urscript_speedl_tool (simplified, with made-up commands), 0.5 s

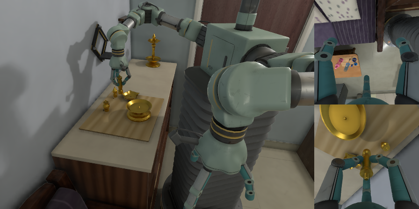R -176 458 928, 0 100 0, -100 0 10, 18, tips 0 -17 144, 15 7 144, -16 9 144. L 133 372 266, 0 100 0, -27 0 96, 142, tips 0 82 147, 71 -41 147, -71 -41 147. Base. Camera 624, 2 53 85, 100 -5 0

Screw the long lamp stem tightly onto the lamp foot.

right: speedl(in_tool([0.087, -0.151, 0.035, -0.01, -0.01, -0.70]), a=5)
right: rq_move(249)
right: set_thumb([0.000, 0.000, 0.000])
right: set_index([0.000, 0.000, 0.000])
right: set_middle([0.000, 0.000, 0.000])
left: speedl(in_tool([0.000, -0.001, 0.000, 0.00, 0.00, 0.00]), a=5)
left: rq_move(0)
left: set_thumb([0.000, 0.000, 0.000])
left: set_index([0.000, 0.000, 0.000])
left: set_middle([0.000, 0.000, 0.000])
set_base([0.000, 0.000, 0.000])
